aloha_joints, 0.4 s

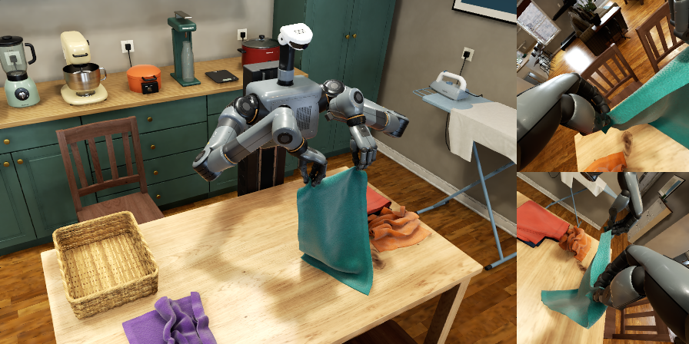R joints 46 54 -8 111 100 -99 -23, 520 -179 1175, 0 1 -100, 19 98 1, 1, tips 17 35 125, 24 52 125, 6 53 126, -13 48 121. L joints 68 41 -45 124 51 -110 77, 518 18 1175, 1 0 -100, -100 1 -1, 0, tips 17 -44 122, 25 -58 122, 6 -53 127, -13 -51 121. Torso joints 689. Base. Camera 1459 -894 1915, -74 41 -53, 47 88 3
[1.188, 0.713, -0.778, 2.173, 0.891, -1.916, 1.343, 0.00, 0.017, -0.044, 0.122, 0.025, -0.058, 0.122, 0.006, -0.053, 0.127, -0.013, -0.051, 0.121, 0.805, 0.950, -0.142, 1.937, 1.744, -1.727, -0.395, 0.01, 0.017, 0.035, 0.125, 0.024, 0.052, 0.125, 0.006, 0.053, 0.126, -0.013, 0.048, 0.121, 0.689, 0.000, 0.000, 0.000]

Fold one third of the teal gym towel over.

[1.186, 0.715, -0.781, 2.176, 0.888, -1.913, 1.346, 0.00, 0.022, -0.072, 0.107, 0.024, -0.047, 0.118, 0.006, -0.038, 0.118, -0.013, -0.051, 0.121, 0.799, 0.950, -0.143, 1.941, 1.742, -1.724, -0.397, 0.00, 0.021, 0.072, 0.107, 0.022, 0.032, 0.116, 0.006, 0.040, 0.119, -0.013, 0.048, 0.120, 0.732, 0.000, 0.000, 0.000]
